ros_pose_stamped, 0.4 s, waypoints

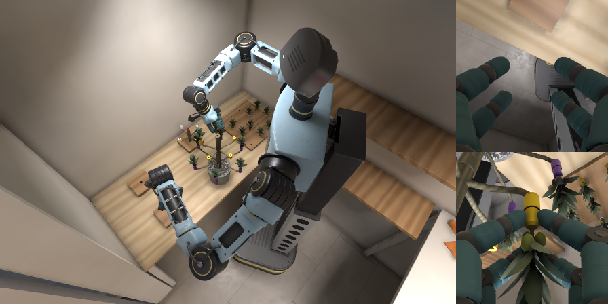R 360 -127 322, -37 -19 -91, 45 -89 0, 6, tips 18 -11 130, 19 11 130, -19 5 128, -19 -6 128. L 430 245 244, 0 0 -100, 0 -100 0, 39, tips 19 28 131, 19 -28 131, -19 -28 131, -19 28 131. Base. Camera 101 551 1201, 17 -53 -83, -95 -31 1
right_pose: {position: {x: 0.3603, y: -0.1274, z: 0.3222}, orientation: {x: 0.951, y: 0.226, z: -0.207, w: 0.050}}
right_gripper: {position: 0.0064}
right_thumb: {thumb_x: 0.0183, thumb_y: -0.0112, thumb_z: 0.1296}
right_index: {index_x: 0.0186, index_y: 0.0114, index_z: 0.1302}
right_middle: {middle_x: -0.0186, middle_y: 0.0052, middle_z: 0.1284}
right_ring: {ring_x: -0.0186, ring_y: -0.0057, ring_z: 0.1284}
left_pose: {position: {x: 0.4297, y: 0.2450, z: 0.2441}, orientation: {x: 1.000, y: 0.000, z: -0.001, w: 0.001}}
left_gripper: {position: 0.0388}
left_thumb: {thumb_x: 0.0186, thumb_y: 0.0275, thumb_z: 0.1312}
left_index: {index_x: 0.0186, index_y: -0.0275, index_z: 0.1309}
left_middle: {middle_x: -0.0186, middle_y: -0.0275, middle_z: 0.1309}
left_ring: {ring_x: -0.0186, ring_y: 0.0277, ring_z: 0.1312}
base: {forward: 0.0000, left: 0.0000, turn_left: 0.000}

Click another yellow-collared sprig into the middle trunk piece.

right_pose: {position: {x: 0.3605, y: -0.1274, z: 0.3260}, orientation: {x: 0.950, y: 0.226, z: -0.209, w: 0.050}}
right_gripper: {position: 0.0000}
right_thumb: {thumb_x: 0.0184, thumb_y: 0.0098, thumb_z: 0.1186}
right_index: {index_x: 0.0196, index_y: -0.0221, index_z: 0.1082}
right_middle: {middle_x: -0.0186, middle_y: -0.0213, middle_z: 0.1102}
right_ring: {ring_x: -0.0186, ring_y: 0.0208, ring_z: 0.1101}
left_pose: {position: {x: 0.4306, y: 0.2446, z: 0.2440}, orientation: {x: 1.000, y: 0.000, z: 0.000, w: 0.000}}
left_gripper: {position: 0.0391}
left_thumb: {thumb_x: 0.0186, thumb_y: 0.0279, thumb_z: 0.1313}
left_index: {index_x: 0.0186, index_y: -0.0277, index_z: 0.1317}
left_middle: {middle_x: -0.0186, middle_y: -0.0277, middle_z: 0.1317}
left_ring: {ring_x: -0.0186, ring_y: 0.0276, ring_z: 0.1315}
base: {forward: 0.0001, left: 0.0003, turn_left: 0.000}
